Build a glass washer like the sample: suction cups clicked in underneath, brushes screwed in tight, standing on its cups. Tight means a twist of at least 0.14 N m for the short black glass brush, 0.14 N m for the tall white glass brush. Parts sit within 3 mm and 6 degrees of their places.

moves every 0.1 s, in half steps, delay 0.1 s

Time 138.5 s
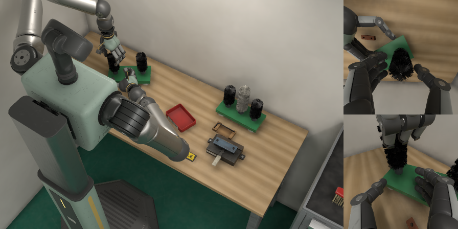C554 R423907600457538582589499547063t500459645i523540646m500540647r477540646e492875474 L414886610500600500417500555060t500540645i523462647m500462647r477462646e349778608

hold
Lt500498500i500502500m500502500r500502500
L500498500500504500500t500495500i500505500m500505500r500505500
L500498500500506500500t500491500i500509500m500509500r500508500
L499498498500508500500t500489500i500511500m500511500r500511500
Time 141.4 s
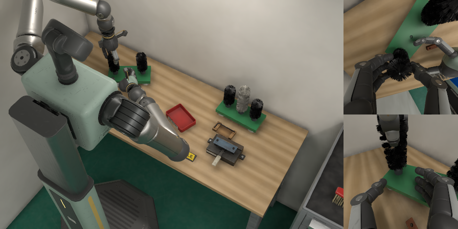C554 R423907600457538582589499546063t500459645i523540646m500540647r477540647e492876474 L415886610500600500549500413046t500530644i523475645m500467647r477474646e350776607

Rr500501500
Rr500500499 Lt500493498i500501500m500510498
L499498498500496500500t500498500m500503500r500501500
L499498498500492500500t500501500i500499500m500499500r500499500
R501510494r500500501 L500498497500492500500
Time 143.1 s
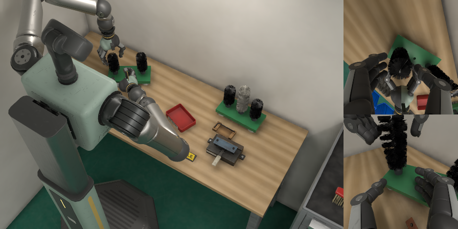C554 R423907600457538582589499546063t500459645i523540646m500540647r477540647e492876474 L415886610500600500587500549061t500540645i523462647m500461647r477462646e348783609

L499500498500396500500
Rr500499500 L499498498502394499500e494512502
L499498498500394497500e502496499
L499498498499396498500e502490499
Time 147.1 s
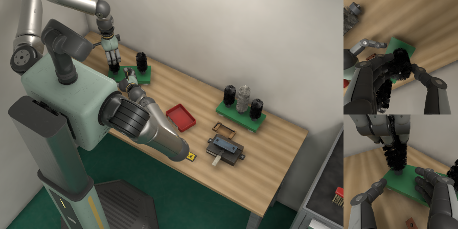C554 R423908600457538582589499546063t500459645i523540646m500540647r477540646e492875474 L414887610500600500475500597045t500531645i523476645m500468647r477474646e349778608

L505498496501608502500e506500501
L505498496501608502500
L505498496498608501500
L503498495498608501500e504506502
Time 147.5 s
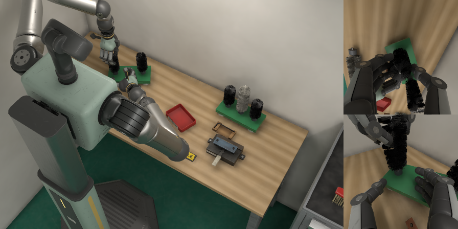C554 R423908600457538582589499546063t500459645i523540646m500540647r477540646e492875474 L414887611500600500552500585046t500530645i523476645m500467647r477474646e349778608

L502498493500606500500
L502498493500606500500
L502498493501608502500e506500501
L501498494501606502500
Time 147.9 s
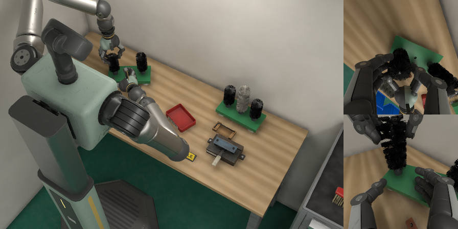C554 R423908600457538582589499546063t500459645i523540646m500540647r477540646e492875474 L415887610500600500598500522046t500530645i523476645m500467647r477474646e350778608

Rr500500501 L501498494500608500500
L501498494498608501500e501506502
L499498496498608501500
L497498497500608500500
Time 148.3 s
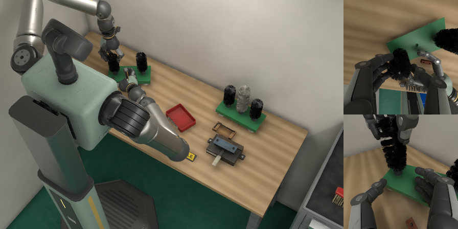C554 R423907600457538582589499546063t500459645i523540646m500540647r477540647e492875474 L415887610500600500583500445045t500529644i523476645m500466647r477474646e350778608

L497498497501600502500m500512498r500504499
L499498498501562502500
L499498498500522500500
hold
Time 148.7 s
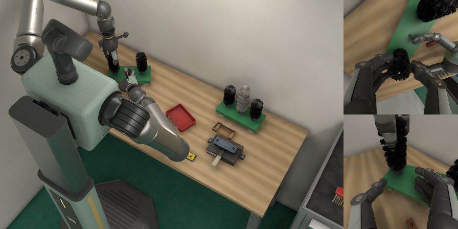C554 R423907600457538582589499546063t500459645i523540646m500540647r477540647e492875474 L415887609500600500539500408045t500530644i523476645m500466647r477474646e351776607

hold
L500498500500496500500t500492498i500501500m500509499r500503499
L500498500500494500500t500497500m500503500r500501500
L499498498500492500500t500501500i500499500m500499500r500499500
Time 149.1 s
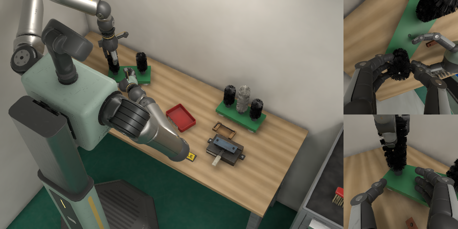C554 R423907600457538582589499546063t500459645i523540646m500540647r477540647e492875474 L415887610500600500540500409046t500530644i523476645m500466647r477474646e351776607

L499498498500490500500
L499498498500482500500t500501500i500498500m500499500r500499500
L500498500500468500500i500498500m500499500r500499500
L500500500502438499500t500503500i500496500m500497500r500497500
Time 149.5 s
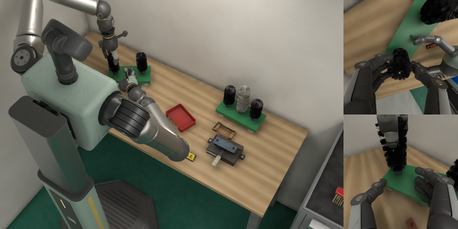C554 R423907600457538582589499546063t500459645i523540646m500540647r477540647e492875474 L414887610500600500551500414049t500532645i523475645m500465647r477473646e350777608

Rr500501500 L502500499502410499500t500507499i500490500m500494499r500491500
L499500498500396500500t500510500i500489501m500493500r500490500
L500498500500394500500t500507500m500496500
L502498499502394499500t500503500i500495501m500499500e497514503
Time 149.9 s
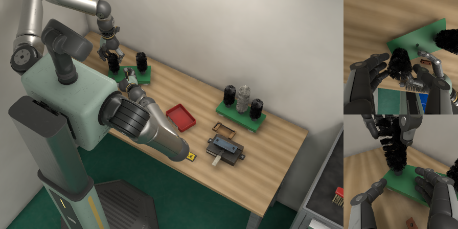C554 R423908600457538582589499547063t500459645i523540646m500540647r477540646e492875474 L414887610500600500593500464062t500539645i523465646m500459647r477464646e349780608

L500500497502392499500m500502499
L500498497499394498500
L500498500499394498500m500502500e497512503
Rr500500501 L498500501500394500500
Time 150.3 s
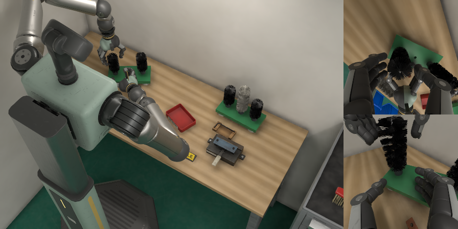C554 R423908600457538582588499547063t500459645i523540646m500540647r477540646e492876474 L415887610500600500591500542062t500540645i523462647m500461646r477462646e348784609

L500500500500394500500
L499500498500394500500
L499498498502394499500e504494499
L499498498502394499500
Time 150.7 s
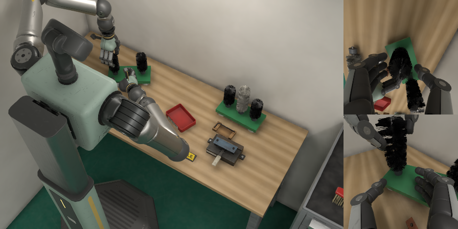C554 R423907600457538582589499546063t500459645i523540646m500540647r477540647e492875474 L415887610500600500532500595061t500540645i523462647m500461647r477462646e347787609

L500498497500394500500e503500500
L499500498499392498500
L499498498500394500500e500494500
L499498498500392500500e503494500
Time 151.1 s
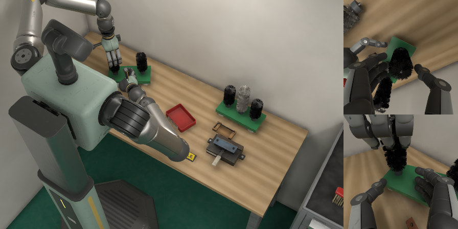C554 R423907600457538582589499546063t500459645i523540646m500540647r477540647e492876474 L414887610500600500455500589061t500540645i523462647m500461647r477462646e346787609

L500498497502392499500
L500500497502392499500e498506501
L500500497500394500500e507488499
L500498497499394498500
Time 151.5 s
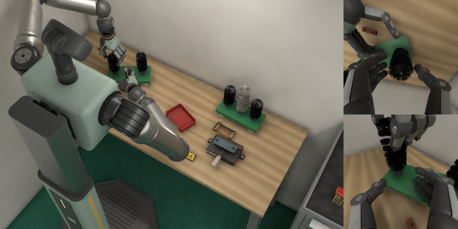C554 R423907600457538582589499546063t500459645i523540646m500540647r477540647e492875474 L414887610500600500404500529061t500540645i523462647m500461647r477462646e346787609

L500498497499394498500e496506501
L499500498500394500500e503498500
L500500497502392499500e507492499
Rr500501500 L500498497502394499500
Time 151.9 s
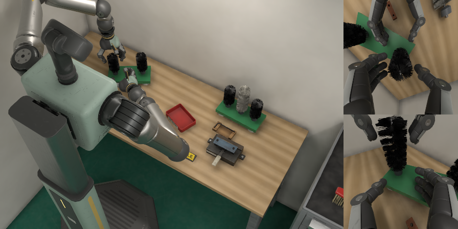C554 R423907600457538582589499546063t500459645i523540646m500540647r477540647e492876474 L414887610500600500413500451061t500540645i523462647m500461647r477462646e347786609

L500498497500402500500
L499500498500438500500
L500498500500478500500
Le504492499
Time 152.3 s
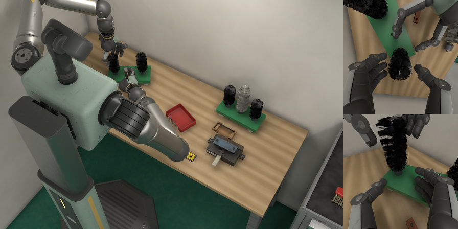C554 R423908600457538582589499547063t500459645i523540646m500540647r477540646e492875474 L414887610500600500453500412061t500540645i523462647m500461647r477462646e346788609

hold
hold
Rr500499500 L500500497500504500500t500498500i500502500m500502500r500502500
L500500497500506500500t500495500i500505500m500505500r500505500
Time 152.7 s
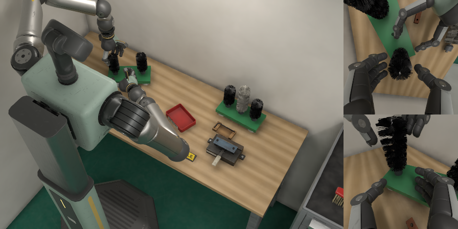C554 R423908600457538582588499547063t500459645i523540646m500540647r477540646e492876474 L414886610500600500453500412061t500540645i523462647m500461647r477462646e347787609

L499500498500508500500t500491500i500509500m500508500r500508500
Rr500500501 L499498498500510500500t500489500i500511500m500511500r500511500
L499498498500518500500t500499500i500501500m500501500r500501500
L500498497500532500500t500497499i500500499m500501499r500499500
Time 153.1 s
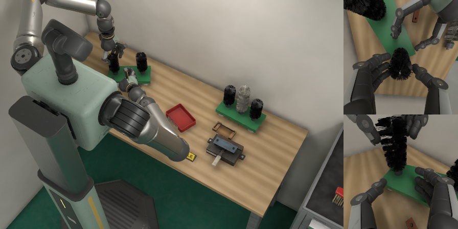C554 R423908600457538582589499547063t500459645i523540646m500540647r477540646e492876474 L414887610500600500447500415047t500532645i523471647m500468647r477471646e347787609

L500498497500562500500t500494498i500501499m500504498r500500499
L500500500500590500500t500490498i500504499m500506499r500504499e504488499
L500500500500604500500
L500498500501606502500t500489498i500505500m500509499r500505500
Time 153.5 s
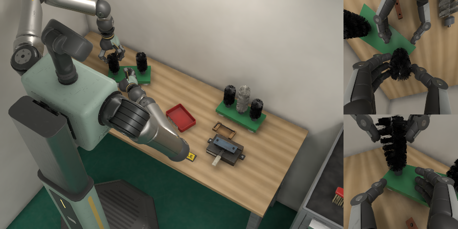C554 R423907600457538582589499546063t500459645i523540646m500540647r477540647e492876474 L414887610500600500412500453047t500531644i523472646m500467646r477471646e347785609

L503498500501606502500m500510499r500504500e509480498
L503498500500606500500i500503500m500511499r500504500
L503498500500606500500t500489498i500502500
L503498500500606500500r500502500e510484497
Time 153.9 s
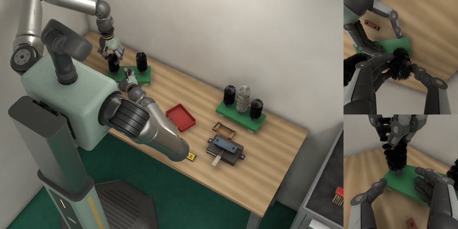C554 R423907600457538582589499546063t500459645i523540646m500540647r477540647e492875474 L414887610500600500405500531046t500531644i523476646m500467647r477475646e348782609

L504498499501606502500
L504498499501608502500
L504498499500608500500
L504498499500608500500e506502501
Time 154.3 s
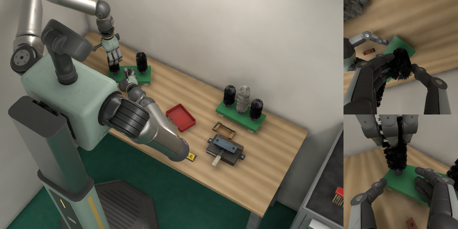C554 R423907600457538582589499546063t500459645i523540646m500540647r477540647e492876474 L414887610500600500456500590046t500531645i523477646m500468647r477475646e349779608

L506498498501608502500
L505498496501606502500
Rr500499500 L505498496500608500500e503502500
L505500496500608500500
